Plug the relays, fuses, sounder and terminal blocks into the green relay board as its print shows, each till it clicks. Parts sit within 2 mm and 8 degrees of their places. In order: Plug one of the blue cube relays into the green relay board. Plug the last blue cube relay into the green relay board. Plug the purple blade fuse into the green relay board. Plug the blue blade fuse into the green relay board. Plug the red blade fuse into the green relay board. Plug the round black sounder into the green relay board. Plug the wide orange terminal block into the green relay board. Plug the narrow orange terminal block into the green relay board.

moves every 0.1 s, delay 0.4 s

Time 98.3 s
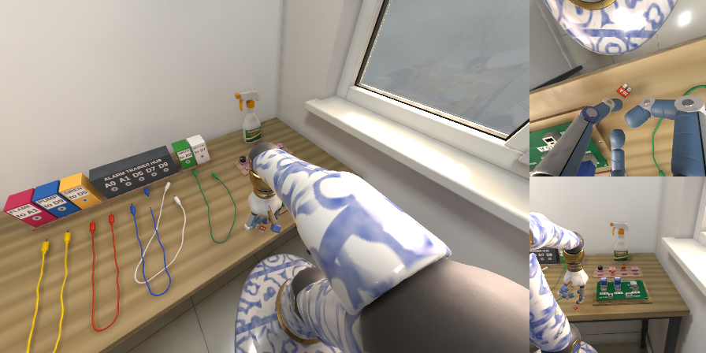C546 R501624323499600499403499522009t500500646i516509608m484509608e528533251

R499496499499519500500e492502496
R499496499500519500500e494501496
R500496499500518500500e496501496
R500497500500517500500
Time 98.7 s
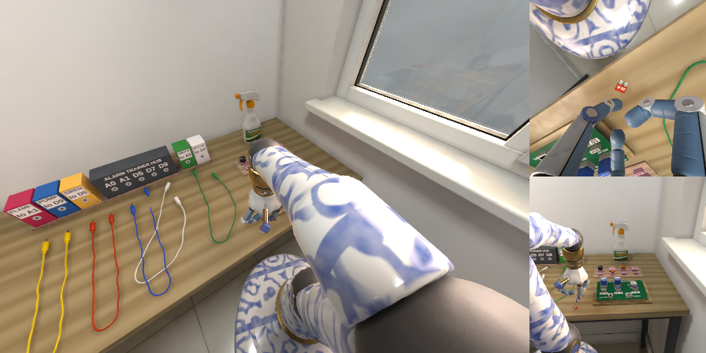C546 R500621323499600500414499551009t500500646i516509608m484509608e527534249

R499498500500515500500
R500499500500513500500
R500499500500511500500
R500499500500507500500
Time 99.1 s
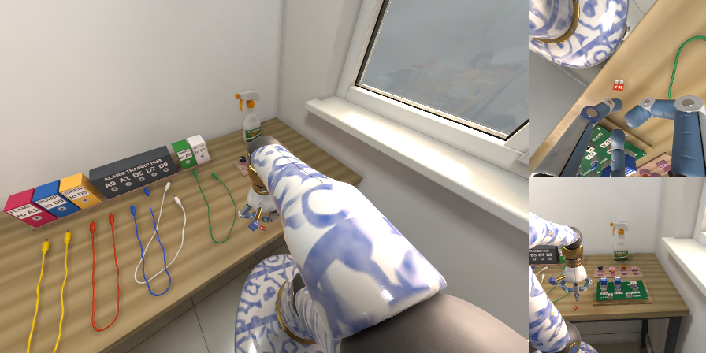C546 R500619322499600500431499572009t500500646i516509608m484509608e524535247

R500499500500503500500
hold
hold
hold
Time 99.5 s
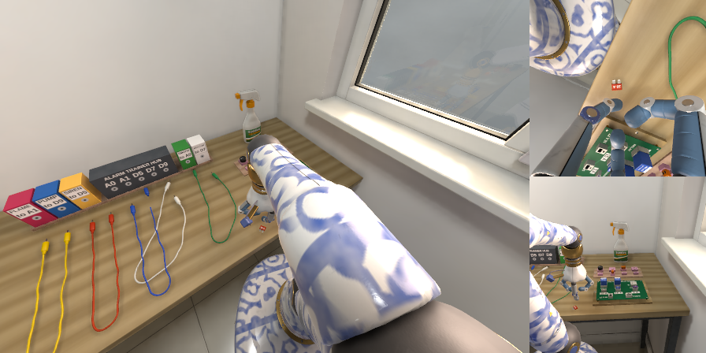C546 R500619322499600500446500584009t500500646i516509608m484509608e523535247

Rt500496502i501501504m499501504
Rt500476507i509505521m491505521
Rt500450508i529517537m471517537
R500500500t500431500i544525534m456525534
Ri546526518m454527518
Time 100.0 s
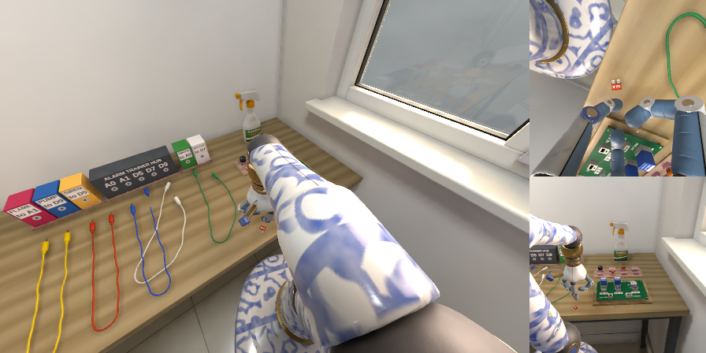C546 R500618322499600500449500586009t500500646i516509608m484509608e522535246

Rt500464492
Rt500484495i515509499m485509499
hold
Ri502501500
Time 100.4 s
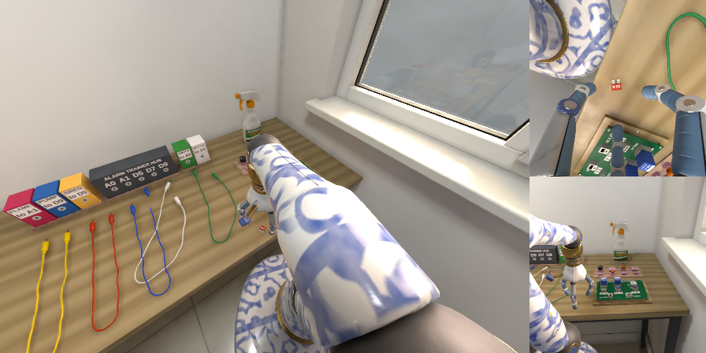C546 R500618322499600500449500586097t500443654i548528647m452528647e522535246

Rt500505499i494497500m506496500
Rt500511500i490494500m510494500
Rt500512500m510494500
R500501500t500510499i492495499m509495499
Rt500506499i491495499m509495499
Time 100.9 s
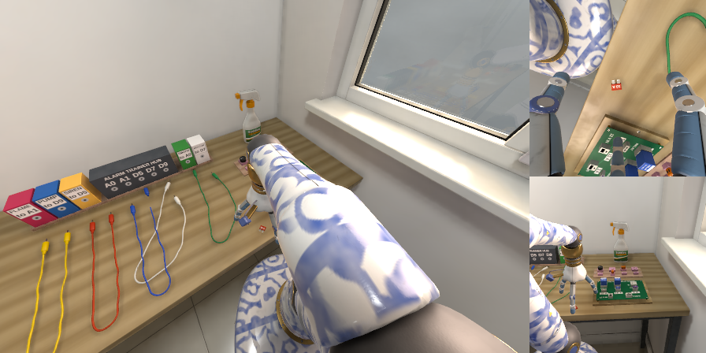C546 R500618322499600500449500586142t500419647i571541647m429541647e522535246

Rt500505500i491495500m509494500
Rt500505500i490494500m510494500
Rt500506500i489494500m511494500
R500500500500499500500t500508500i490494500m510494500
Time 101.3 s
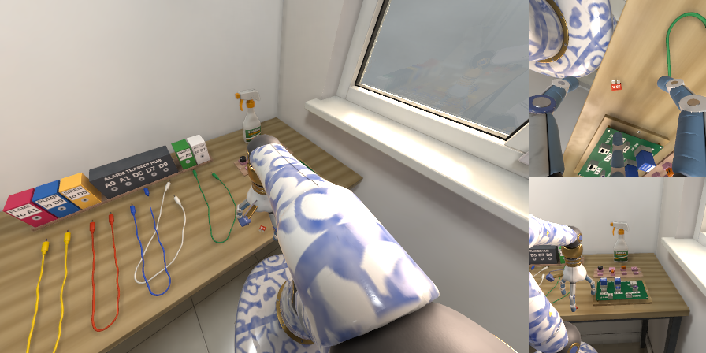C546 R500619322499600500449500586119t500432647i559534647m442534647e522535247

R500501500t500508500i490494500m511494499
Rt500508500i490494496m510494495
Rt500508500i490494493m510494492
Rt500509500i490494489m511494487
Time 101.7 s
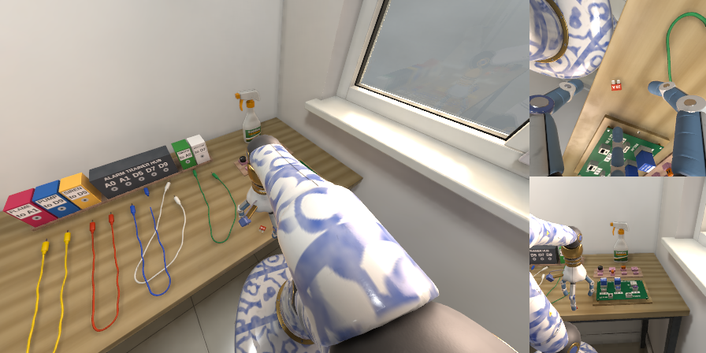C546 R500619322499600500449500586100t500438647i549528647m452528647e522535247

R500501500t500510499i489494489m510494490
Rt500512493i490494492m509495494
R500501500t500512489i497498496m503498498
R500501500500499500500t500512488i498499499m504498500
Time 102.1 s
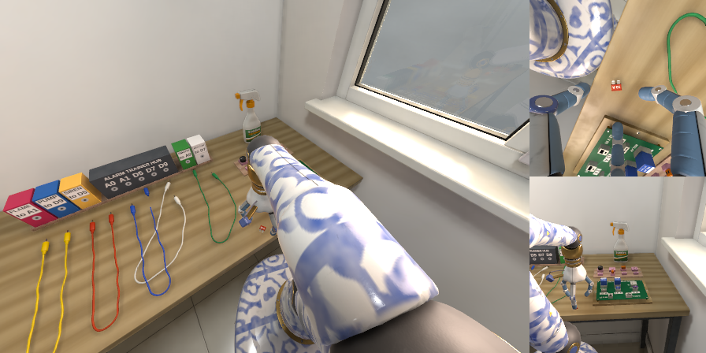C546 R500619322499600500448500585070t500449647i534520642m467519641e523535247

Rt500511492i498499500m502499500
R500501500t500508496
R501501500t500499503i496498498m503498498
R500502500500499500500t500494503i499499500m501500500
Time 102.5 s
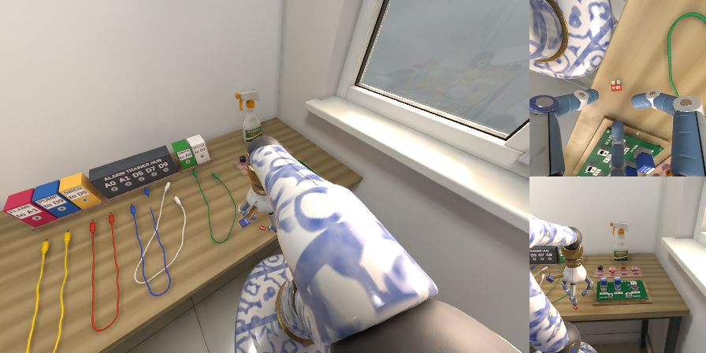C546 R500619322499600500448500585047t500462641i525514633m475514633e523535247

Rt500499499
R500501500t500503497
R501501500m499500500
R500502500500499500500t500504499
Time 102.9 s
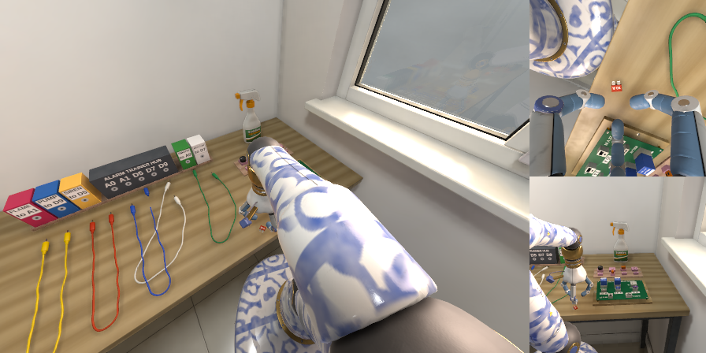C546 R500620322499600500447500585038t500470635i522513632m478513632e523535247

R500502500
R500502500500499500500
R500502500
R500502500500499500500
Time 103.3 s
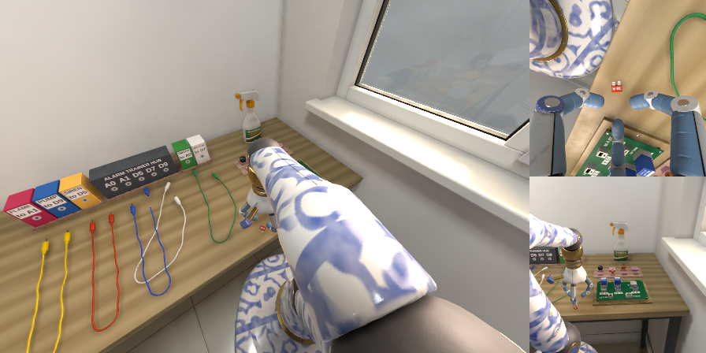C546 R500621322499600500446500584038t500471633i523513633m478513633e523535247

R500502500
R500503500500499500500
R500503500
R500503500500499500500
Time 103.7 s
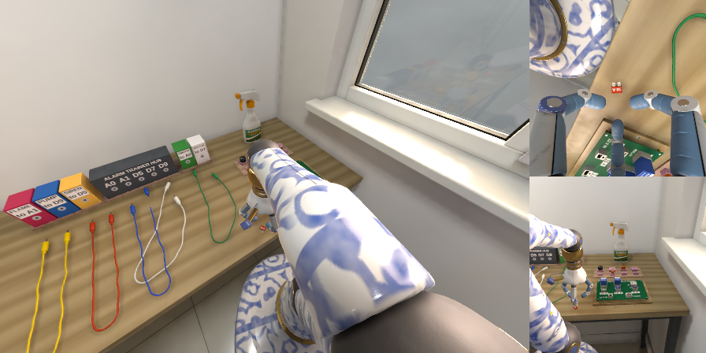C546 R500622322499600500445500584036t500474633i523513633m477513632e523535248

R500503500501498500500
R500503500
R500503500500499500500
R500503500500499500500
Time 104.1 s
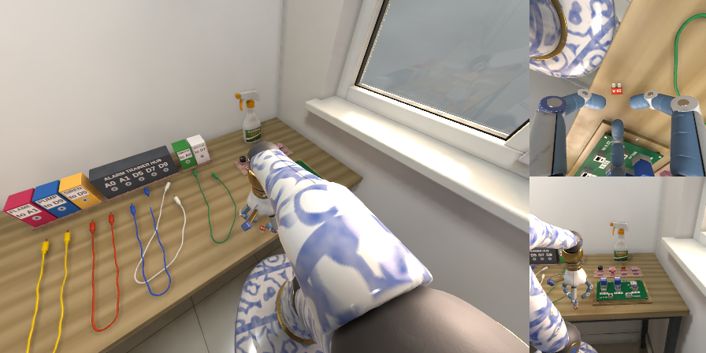C546 R500623322499600500444500583036t500474633i523513633m477513632e523535248

R500504500500498500500
R500503500
hold
hold
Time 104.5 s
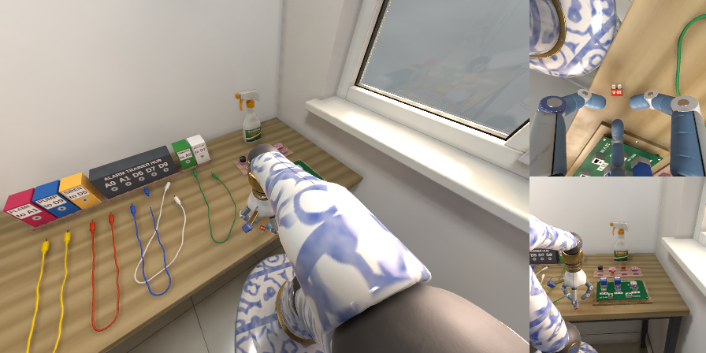C546 R500624322499600500442499582036t500474633i523513633m477513632e523534248

hold
R500502500
R500504500
R501507500
R501508500
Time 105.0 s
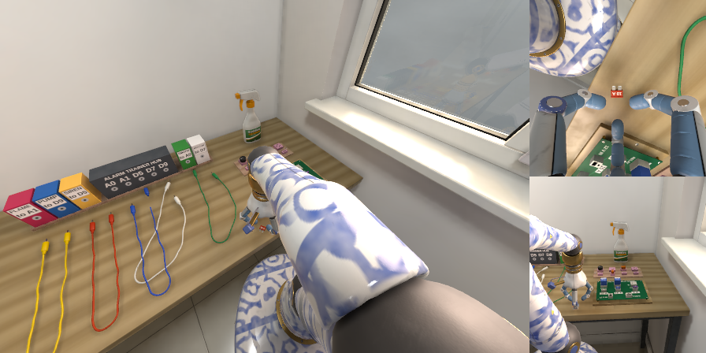C546 R500625322499600500441499581036t500474633i523513633m477513632e523534249

R500508501500499500500
R500507501
R500506501
R500505500
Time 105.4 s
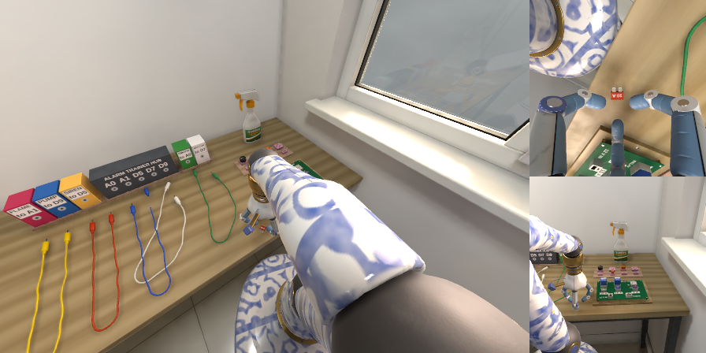C546 R500627322499600500441499581036t500474633i523513633m477513632e523534250

hold
hold
hold
R500501500
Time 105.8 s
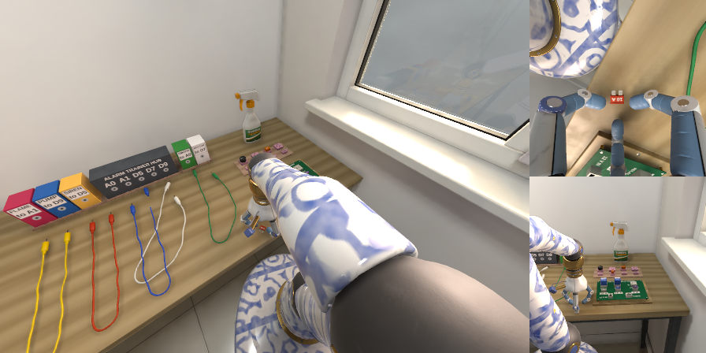C546 R500630322499600500440499580036t500474633i523513633m477513632e524534252

hold
R500501500
hold
hold
hold
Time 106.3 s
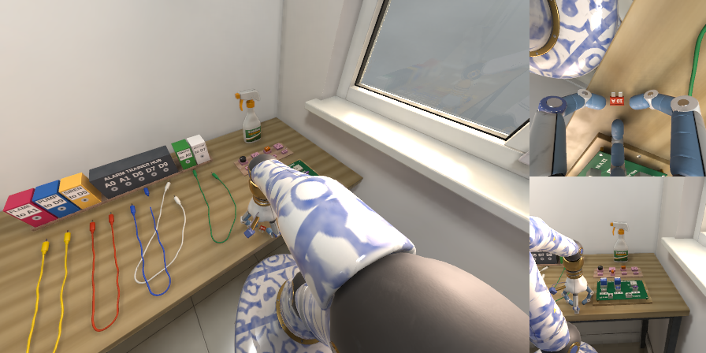C546 R500631322499600500440499580036t500474633i523513633m477513632e524533252

R500501500
hold
R500501500
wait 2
Rt500504500i496498500m504498500
hold
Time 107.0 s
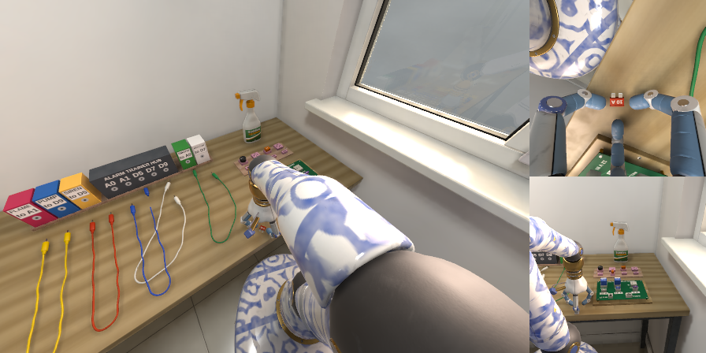C546 R500632322499600500440499580036t500474633i523513633m477513632e524533253

Rt500504500i496498500m504498500
Rt500503500i496498500m504498500
Rt500503500i496498500m504498500
Rt500503500i496498500m504498500
Rt500503500i496498500m504498500
Rt500503500i496498500m504498500
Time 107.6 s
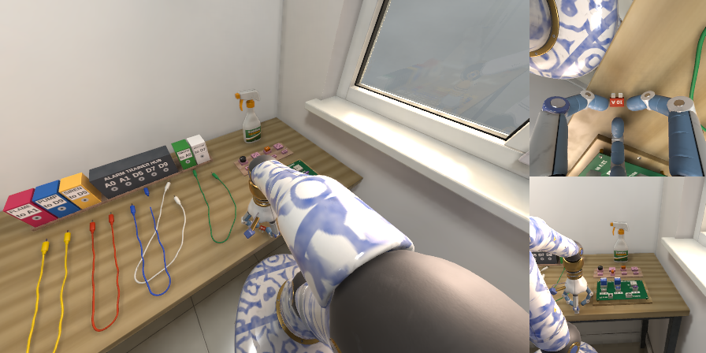C546 R500632322499600500440499580028t500478632i519511632m481511632e524533253

Rt500499500i501500500m504498500
Ri501500500m504497500
Rm504497500
Rm504497500
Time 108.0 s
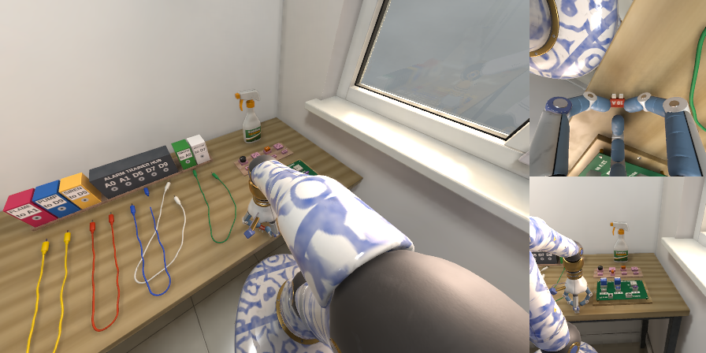C546 R500632322499600500440499580021t500481632i515509633m485509632e524533253

Rm504498500
Rm504498500
Rm504498500
Rt500501500i500499500m501500500
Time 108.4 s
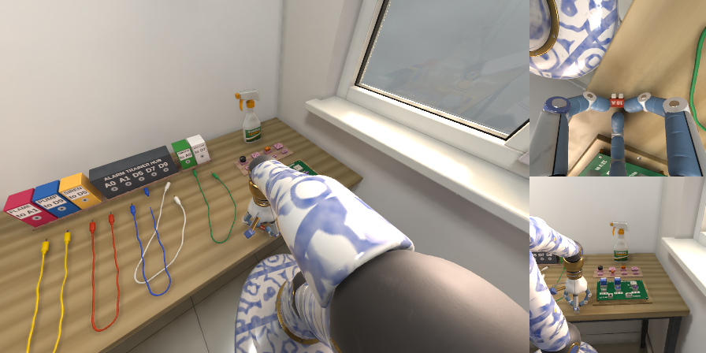C546 R500632322499600500440499580017t500480632i515509632m490506632e524533253

Rt500503499i496498498m502499498
Rt500505499i495497497m503498497
hold
Ri496496498
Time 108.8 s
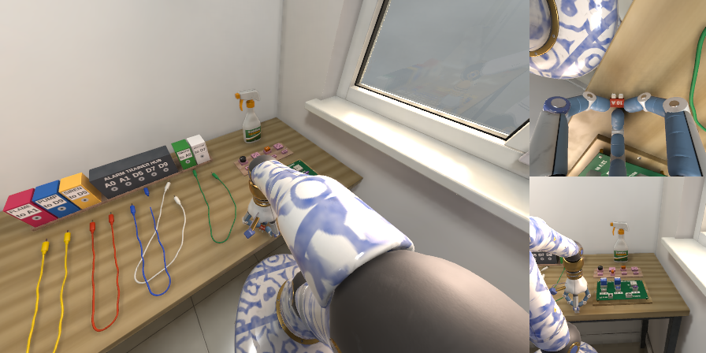C546 R500632322499600500440499580014t500480632i515509632m494504632e524533253

Ri496495497
hold
Ri497494497
hold
